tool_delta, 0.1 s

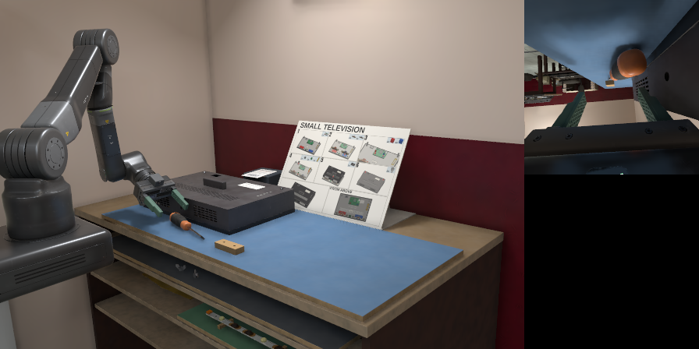R -276 412 1385, 62 47 -63, 71 0 70, 78. Base. Camera 482, -1 23 97, 100 4 0

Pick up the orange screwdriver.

R516500509 B500500500
